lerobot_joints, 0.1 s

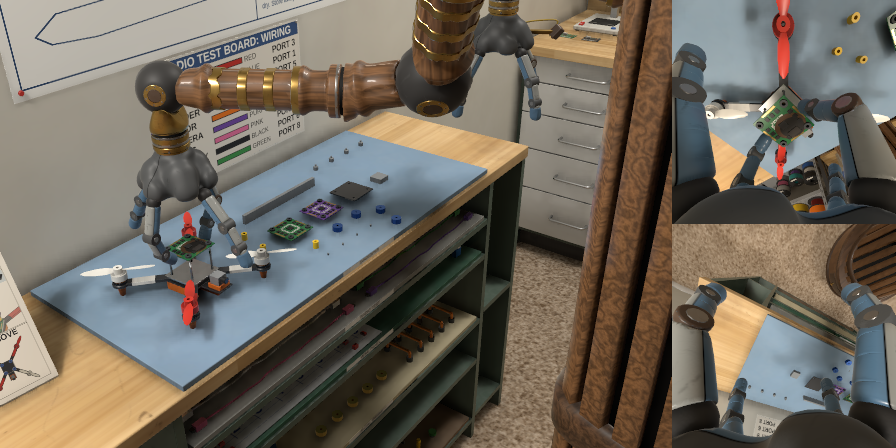R joints 71 46 -89 105 47 -101 -60, 602 -354 1061, 0 0 -100, 0 100 0, 195, tips 0 -110 179, 109 0 179, 0 109 179, -109 0 179. L joints -44 40 93 94 -40 -92 62, 604 370 960, 0 -1 -100, 39 -92 1, 62, tips 0 40 179, 130 0 170, 0 -41 179, -129 0 170. Torso joints 631. Base. Camera -449 736 1598, 73 -47 -49, -55 -83 -3
{"right_j1.pos": 70.6, "right_j2.pos": 45.7, "right_j3.pos": -89.2, "right_j4.pos": 104.9, "right_j5.pos": 46.7, "right_j6.pos": -100.8, "right_j7.pos": -60.3, "right_grip.pos": 100, "right_thumb_x.pos": 0.0, "right_thumb_y.pos": -109.6, "right_thumb_z.pos": 178.9, "right_index_x.pos": 109.4, "right_index_y.pos": 0.0, "right_index_z.pos": 179.0, "right_middle_x.pos": 0.0, "right_middle_y.pos": 109.4, "right_middle_z.pos": 179.0, "right_ring_x.pos": -109.4, "right_ring_y.pos": 0.0, "right_ring_z.pos": 179.0, "left_j1.pos": -44.0, "left_j2.pos": 40.2, "left_j3.pos": 92.7, "left_j4.pos": 94.2, "left_j5.pos": -39.5, "left_j6.pos": -91.5, "left_j7.pos": 62.5, "left_grip.pos": 32, "left_thumb_x.pos": 0.0, "left_thumb_y.pos": 40.4, "left_thumb_z.pos": 179.1, "left_index_x.pos": 129.9, "left_index_y.pos": 0.2, "left_index_z.pos": 169.8, "left_middle_x.pos": 0.2, "left_middle_y.pos": -41.3, "left_middle_z.pos": 179.1, "left_ring_x.pos": -129.5, "left_ring_y.pos": 0.0, "left_ring_z.pos": 169.6, "t1.pos": 630.8, "forward.pos": 0.0, "left.pos": 0.0, "turn_left.pos": 0.0}

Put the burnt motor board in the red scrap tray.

{"right_j1.pos": 70.6, "right_j2.pos": 45.6, "right_j3.pos": -89.3, "right_j4.pos": 104.9, "right_j5.pos": 46.7, "right_j6.pos": -100.8, "right_j7.pos": -60.3, "right_grip.pos": 100, "right_thumb_x.pos": 0.0, "right_thumb_y.pos": -109.6, "right_thumb_z.pos": 178.9, "right_index_x.pos": 109.4, "right_index_y.pos": 0.0, "right_index_z.pos": 179.0, "right_middle_x.pos": 0.0, "right_middle_y.pos": 109.4, "right_middle_z.pos": 179.0, "right_ring_x.pos": -109.4, "right_ring_y.pos": 0.0, "right_ring_z.pos": 179.0, "left_j1.pos": -43.9, "left_j2.pos": 40.4, "left_j3.pos": 92.4, "left_j4.pos": 94.6, "left_j5.pos": -39.8, "left_j6.pos": -92.1, "left_j7.pos": 62.3, "left_grip.pos": 24, "left_thumb_x.pos": 0.0, "left_thumb_y.pos": 35.9, "left_thumb_z.pos": 178.0, "left_index_x.pos": 130.2, "left_index_y.pos": 0.2, "left_index_z.pos": 169.7, "left_middle_x.pos": 0.2, "left_middle_y.pos": -34.9, "left_middle_z.pos": 177.3, "left_ring_x.pos": -129.7, "left_ring_y.pos": 0.0, "left_ring_z.pos": 169.4, "t1.pos": 630.8, "forward.pos": -0.1, "left.pos": 0.1, "turn_left.pos": 0.0}
